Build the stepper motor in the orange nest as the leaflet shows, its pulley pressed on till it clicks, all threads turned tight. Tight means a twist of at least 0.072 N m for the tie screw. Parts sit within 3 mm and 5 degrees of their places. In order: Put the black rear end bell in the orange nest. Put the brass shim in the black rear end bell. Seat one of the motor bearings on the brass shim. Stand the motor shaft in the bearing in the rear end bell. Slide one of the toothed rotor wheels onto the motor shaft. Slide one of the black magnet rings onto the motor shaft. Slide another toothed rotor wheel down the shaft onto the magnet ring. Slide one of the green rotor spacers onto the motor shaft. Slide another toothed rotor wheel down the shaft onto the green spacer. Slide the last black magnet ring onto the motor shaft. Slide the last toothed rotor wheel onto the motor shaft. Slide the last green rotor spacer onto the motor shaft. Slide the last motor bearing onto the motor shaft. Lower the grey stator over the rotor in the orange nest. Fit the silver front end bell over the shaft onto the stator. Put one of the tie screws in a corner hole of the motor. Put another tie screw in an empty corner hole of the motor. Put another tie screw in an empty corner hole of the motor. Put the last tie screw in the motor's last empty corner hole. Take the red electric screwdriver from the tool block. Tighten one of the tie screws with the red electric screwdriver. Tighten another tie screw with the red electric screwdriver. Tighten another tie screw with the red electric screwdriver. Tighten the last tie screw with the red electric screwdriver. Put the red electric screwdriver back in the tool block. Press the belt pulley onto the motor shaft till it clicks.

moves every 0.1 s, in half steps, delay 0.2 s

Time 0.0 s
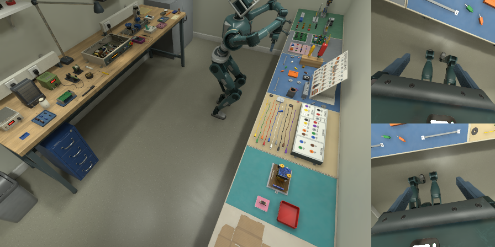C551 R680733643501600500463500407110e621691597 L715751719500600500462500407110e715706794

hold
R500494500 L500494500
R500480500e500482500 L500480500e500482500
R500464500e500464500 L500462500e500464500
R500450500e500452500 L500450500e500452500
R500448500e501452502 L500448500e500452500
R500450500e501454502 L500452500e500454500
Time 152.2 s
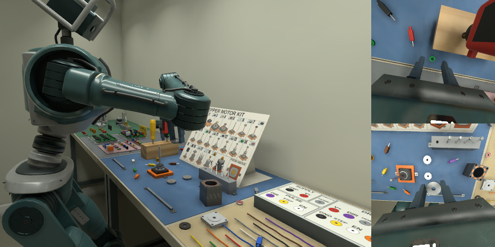C509 R493551476512599512573500432036e503514401 L476583597509598485415500447042e399511591

R442492594e482468604
R452512577e478498579
R475526544e485510544
R491528516
R499518502
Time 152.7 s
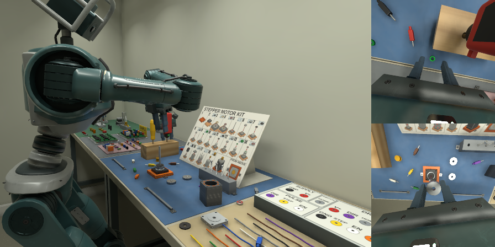C509 R476547504512598512573499432036e500507430 L476583597509598485415500447042e399511591

hold
hold
R501500498
hold
hold
hold
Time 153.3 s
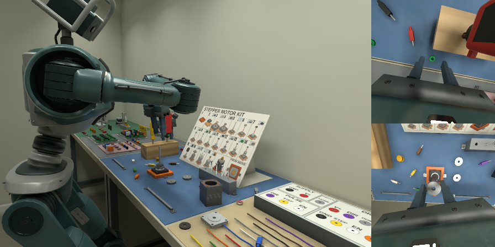C509 R474551506512598513573500432036e499509432 L476583597509598485415500447042e399511591

R500516500 L501514498500500500488
R501532498 L501528498
R502548497 L501544498
R504550498 L501548498
R501540498 L500540497e514508498
R501528498 L500526500
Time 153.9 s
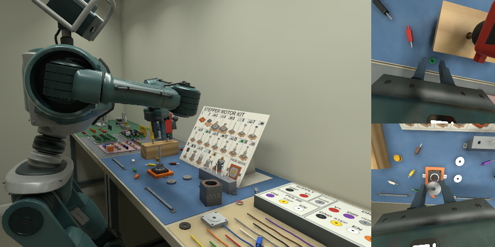C509 R475556506512598513573500432036e499512431 L476587597509598485415500447030e400513591

R500530500 L500512500
R500540500
R498554499
R500562500
R500564500
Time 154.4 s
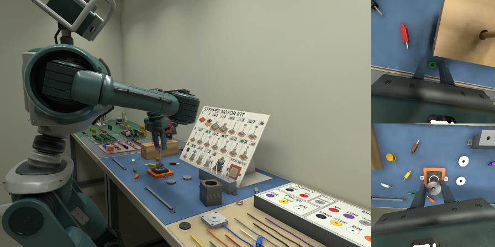C509 R475567506512598513573500432036e498517430 L476594597510598485415500447030e402514590

R498556499
R498540499
R500524500
hold
hold
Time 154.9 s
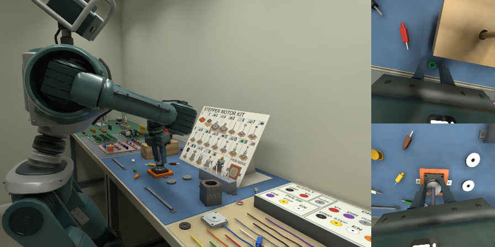C509 R475582506512598513573500432036e496525429 L476594597509598485415500447030e402514590

hold
R500500500
hold
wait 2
R500500500500500500520 L500500500500500500483
hold
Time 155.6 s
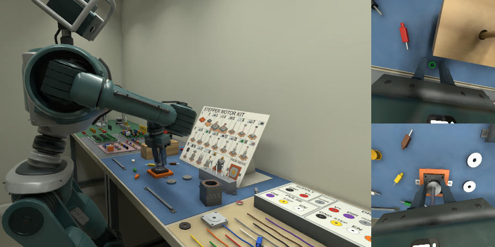C509 R475582506512598513573500432036e496525429 L476594597509598485415500447030e402514590

hold
hold
hold
hold
R500494500 L500496500
R500478500 L500484500
